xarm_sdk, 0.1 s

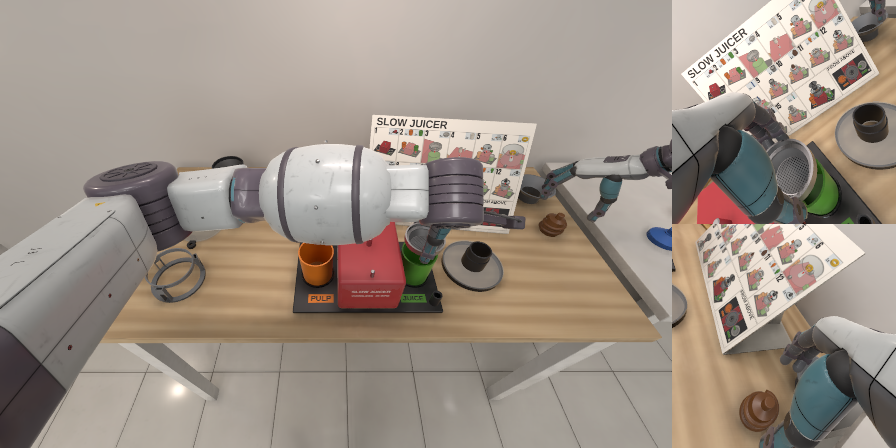R 760 -627 106, 0 2 -100, 77 64 1, 95, tips 21 0 153, 34 115 155, 9 116 155. L 601 -193 158, 0 0 -100, -98 17 0, 78, tips 22 -9 153, 34 -108 155, 9 -107 155. Base. Head 0 48. Camera 203 0 641, 67 0 -74, 0 -100 0
right.set_servo_cartesian([760.0, -626.6, 106.1, 179.6, -0.8, 130.0])
right.set_gripper_position(680)
right.move_thumb(21.1, 0.1, 153.3)
right.move_index(34.2, 115.5, 154.8)
right.move_middle(8.9, 115.9, 154.7)
left.set_servo_cartesian([600.5, -192.8, 157.6, 179.9, 0.1, -100.0])
left.set_gripper_position(560)
left.move_thumb(21.8, -8.7, 153.5)
left.move_index(33.9, -107.6, 154.6)
left.move_middle(8.8, -107.4, 154.6)
base.move(0.0, 0.0, 0.0)
head.move(0.0, 48.0)

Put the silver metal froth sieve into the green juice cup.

right.set_servo_cartesian([760.0, -626.5, 105.8, 179.6, -0.8, 130.0])
right.set_gripper_position(681)
right.move_thumb(20.9, 0.2, 153.3)
right.move_index(34.2, 115.1, 154.8)
right.move_middle(8.9, 116.3, 154.7)
left.set_servo_cartesian([601.0, -192.1, 155.0, 179.9, 0.1, -100.0])
left.set_gripper_position(453)
left.move_thumb(22.5, -22.6, 153.3)
left.move_index(33.5, -100.5, 154.7)
left.move_middle(8.9, -100.4, 154.3)
base.move(0.1, -0.1, 0.0)
head.move(0.0, 47.9)
